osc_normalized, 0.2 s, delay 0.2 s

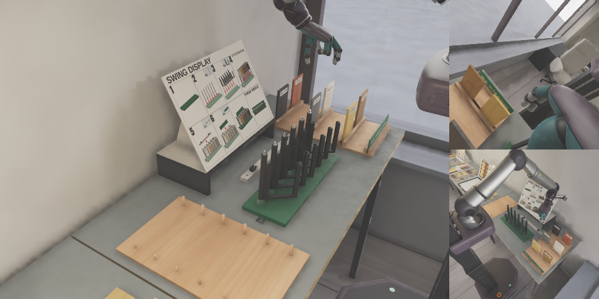R 503 -179 295, -11 -3 -99, -93 -35 12, 74, tips 15 3 125, 24 92 125, 6 92 125, -10 41 66, -22 39 59. Base. Camera 31 1121 773, 47 -71 -53, -83 -56 1

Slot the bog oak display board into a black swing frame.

[0.041, -0.028, -0.018, 0.124, -0.130, 0.415, 0.18, 0.000, 0.044, 0.001, 0.000, -0.048, 0.001, 0.000, -0.047, 0.000, 0.000, 0.000, 0.000, 0.000, 0.000, 0.000, 0.000, 0.000, 0.000]
